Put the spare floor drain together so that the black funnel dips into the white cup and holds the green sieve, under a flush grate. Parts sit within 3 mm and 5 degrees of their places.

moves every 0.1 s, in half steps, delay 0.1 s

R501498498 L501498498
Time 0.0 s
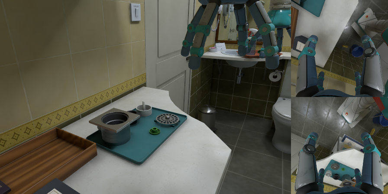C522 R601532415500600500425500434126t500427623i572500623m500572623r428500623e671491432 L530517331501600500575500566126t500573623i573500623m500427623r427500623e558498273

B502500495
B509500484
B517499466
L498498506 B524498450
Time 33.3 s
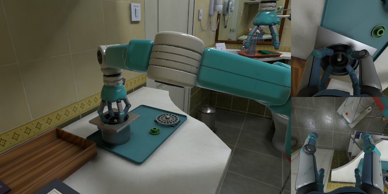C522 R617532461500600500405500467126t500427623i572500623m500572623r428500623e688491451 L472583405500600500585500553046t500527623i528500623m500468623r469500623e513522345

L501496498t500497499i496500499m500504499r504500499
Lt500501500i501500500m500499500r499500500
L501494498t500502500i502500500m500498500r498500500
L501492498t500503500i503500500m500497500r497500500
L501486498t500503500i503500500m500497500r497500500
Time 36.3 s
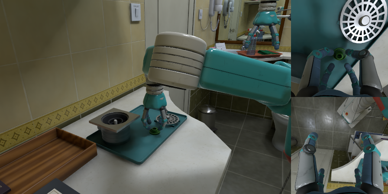C522 R617532461500600500405500467126t500427623i572500623m500572623r428500623e688491451 L505594412500600500577500564042t500528623i528500623m500472623r473500623e513522342

L501508498501500498500t500498500i498500500m500502500r503500500
L501510498t500498499i498500499m500502499r503500499
L500510497t500501501i501500501m500499501r500500501
Lt500499500i498500500m500502500r502500500
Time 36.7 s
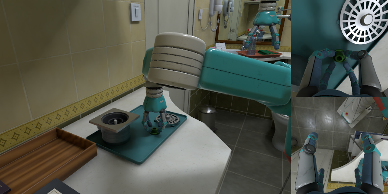C522 R617532461500600500405500467126t500427623i572500623m500572623r428500623e688491451 L505597412500600500577500564035t500524622i524500622m500476622r477500623e513522342

L500500500t500495498i492500497m500508497r508500497
Lt500500501i499500500m500500501r501500500
Lt500497499i496500498m500504498r505500498
Lt500502501i503500501m500497501r498500501
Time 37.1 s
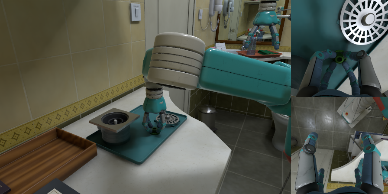C522 R617532461500600500405500467126t500427623i572500623m500572623r428500623e688491451 L505597412500600500577500564030t500522622i521500622m500479622r481500622e513522342

L501496498i502500501m500499501r498500501
Lt500497501i499500502m500502502r502500502
hold
Li496500500m500505500r504500500
Lt500495500i495500500m500506500r506500500
Lt500495500i495500500m500506500r506500500
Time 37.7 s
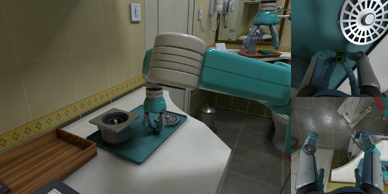C522 R617532461500600500405500467126t500427623i572500623m500572623r428500623e688491451 L505597412500600500577500564024t500519623i519500623m500482623r483500623e513522342

Lt500495500i495500500m500506500
Lt500495500i495500500m500506500r506500500
Lt500498499i496500498m500504498r504500498
Lt500495497i491500496m500509495r510500495
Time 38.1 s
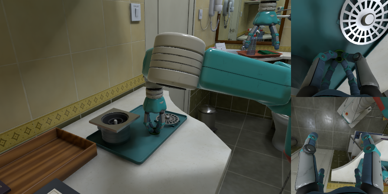C522 R617532461500600500405500467126t500427623i572500623m500572623r428500623e688491451 L506597412500600500577500564017t500515624i516500624m500485625r486500625e513522342

Lt500492495i487500493m500514492r514500492
Lt500491495i486500492m500514492r515500491
L501490498r514500492
L501480498
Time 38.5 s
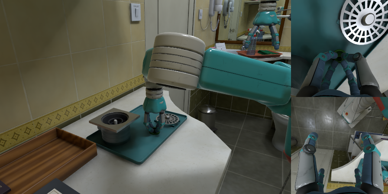C522 R617532461500600500405500467126t500427623i572500623m500572623r428500623e688491451 L505597412500600500577500564015t500514623i515500623m500486623r488500623e513522342

L500464500
L500448500i487500494
L497432498499500502500
L492420497
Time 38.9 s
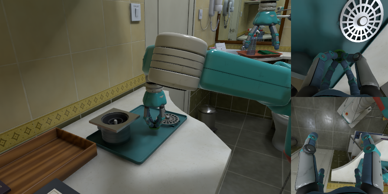C522 R617532461500600500405500467126t500427623i572500623m500572623r428500623e688491451 L505588412500600500577500564015t500514623i515500623m500486623r487500623e514522340

L480424493
L465440490
L446460486
L428476483
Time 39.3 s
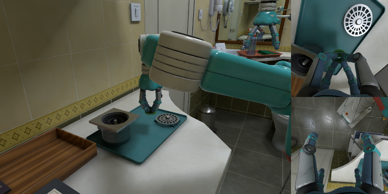C522 R617532461500600500405500467126t500427623i572500623m500572623r428500623e688491451 L500574411500600500577500564015t500514623i515500623m500486623r488500623e514521339

L413488480499500502500
L407496478
L416502480
L428506481
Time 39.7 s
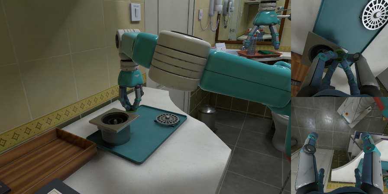C522 R617532461500600500405500467126t500427623i572500623m500572623r428500623e688491451 L481572406500600500577500564015t500514623i515500623m500486623r488500623e514521341

L449510486
L471516492e501492513
L488512496e501492508
L498500499e499500502
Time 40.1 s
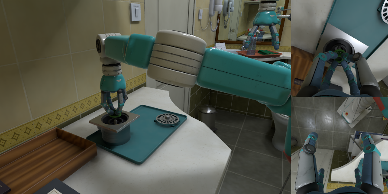C522 R617532461500600500405500467126t500427623i572500623m500572623r428500623e688491451 L471575404500600500577500564015t500514623i515500623m500486623r488500623e514520344

hold
hold
hold
L503500500
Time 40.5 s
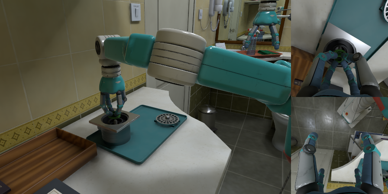C522 R617532461500600500405500467126t500427623i572500623m500572623r428500623e688491451 L472575404500600500577500564015t500514623i515500623m500486623r488500623e513521344

L504504498
L504508498
L502508497
L501508498
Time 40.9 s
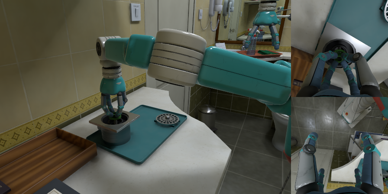C522 R617532461500600500405500467126t500427623i572500623m500572623r428500623e688491451 L472577404500600500577500564015t500514623i515500623m500486623r488500623e513521343

L501508498
L501508498
L501506498
L500506500
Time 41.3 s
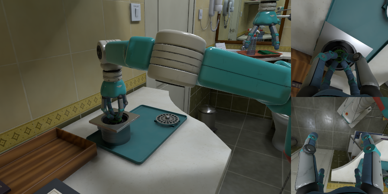C522 R617532461500600500405500467126t500427623i572500623m500572623r428500623e688491451 L472579404500600500577500564015t500514623i515500623m500486623r488500623e513521343

L500508500
L501508498
L501508498
L501508498
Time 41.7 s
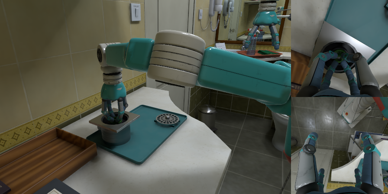C522 R617532461500600500405500467126t500427623i572500623m500572623r428500623e688491451 L472582404500600500577500564015t500514623i515500623m500486623r488500623e513522343

L501508498
hold
L501500498
hold
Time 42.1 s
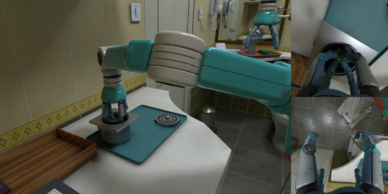C522 R617532461500600500405500467126t500427623i572500623m500572623r428500623e688491451 L472583404499600500577500564015t500514623i515500623m500486623r488500623e513522343

hold
Lt500495497i491501496m500509496r509501495
L500496500t500499499i498500499m500502499r502500499
Lt500501500i501500500m500499500r499500500
L501494498t500502500i502500500m500498500r498500500
L501488498t500503500i503500500m500497500r497500500
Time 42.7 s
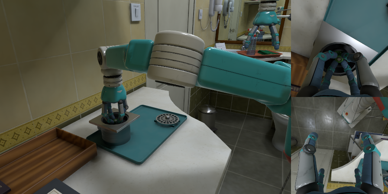C522 R617532461500600500405500467126t500427623i572500623m500572623r428500623e688491451 L472583404500600500577500564018t500516623i517500623m500484624r486500624e513522344

L501478498t500505500i505500500m500494500r493500500
L504464501i505500500r493500500
L511454505i503500500
L526460516
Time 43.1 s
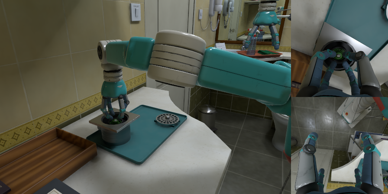C522 R617532461500600500405500467126t500427623i572500623m500572623r428500623e688491451 L473576404500600500577500564028t500521623i522500623m500479624r480500623e513521343

L545474527t500501500
L567486538
L582494546
L589498551500500497500
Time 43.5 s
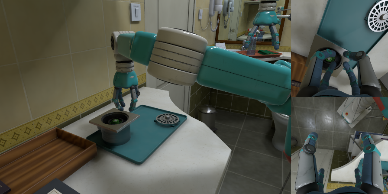C522 R617532461500600500405500467126t500427623i572500623m500572623r428500623e688491451 L487573413499600500577501564030t500521623i522500623m500479624r478500624e514520345

L589498551
L589498551e504480535
L587498550e507476539
L584496548501500498500
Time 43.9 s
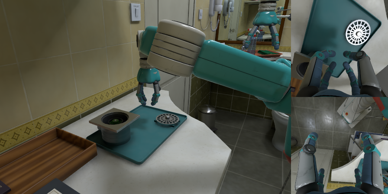C522 R617532461500600500405500467126t500427623i572500623m500572623r428500623e688491451 L506573424500600499577500564030t500522623i522500623m500479624r478500624e514516352

L576500545
L559512535
L543528523
L523546509
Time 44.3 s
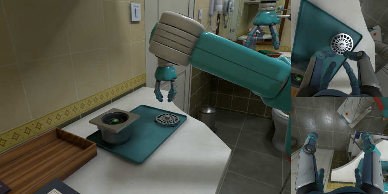C522 R617532461500600500405500467126t500427623i572500623m500572623r428500623e688491451 L519577432500600499577500564030t500522623i522500623m500479624r478500624e515514360

L509558501501500498500
L501552498
L501536498
L501516498
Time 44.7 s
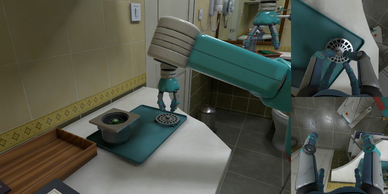C522 R617532461500600500405500467126t500427623i572500623m500572623r428500623e688491451 L520588433501600500577499564030t500522623i522500623m500479624r478500624e514516362

hold
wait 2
L501500498
L500504497
L498506496
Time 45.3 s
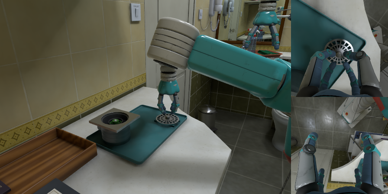C522 R617532461500600500405500467126t500427623i572500623m500572623r428500623e688491451 L520589433501600500577499564030t500522623i522500623m500479624r478500624e514517362

L498508496499500502500
L500508497e503496507
L501508498
L500508500
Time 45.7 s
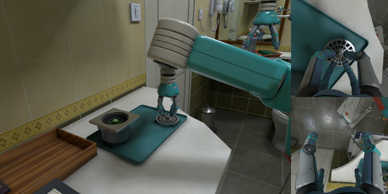C522 R617532461500600500405500467126t500427623i572500623m500572623r428500623e688491451 L520591432500600499577500564030t500522623i522500623m500479624r478500624e514517363

L500510497
L500510497
L500508497
L500508497
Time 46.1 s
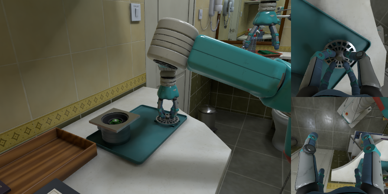C522 R617532461500600500405500467126t500427623i572500623m500572623r428500623e688491451 L519594432500600499577500564030t500522623i522500623m500479624r478500624e514517364

hold
hold
hold
Lt500496501i495500500m500506500r506500500
hold
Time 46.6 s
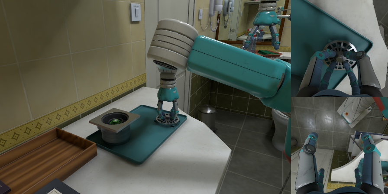C522 R617532461500600500405500467126t500427623i572500623m500572623r428500623e688491451 L519595432500600499577500564030t500522623i522500623m500479624r478500624e514518364

Lt500495500i495500500m500506500r506500500
Lt500494500i494500500m500507500r506500500
Lt500494500i495500500m500506500r506500500
Lt500494500i494500500m500507500r506500500
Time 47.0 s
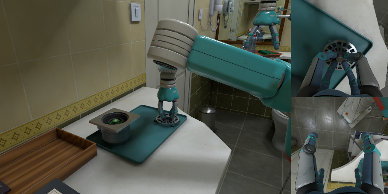C522 R617532461500600500405500467126t500427623i572500623m500572623r428500623e688491451 L519595432500600499577500564017t500515624i516500623m500486624r485500624e514518364

Lt500500499i496500500m500502499r502500499
Lt500494496i493500496m500509495r508500495
Lt500490494i487500492m500515491r514500491
Lt500486493i483500489m500519488r519500489
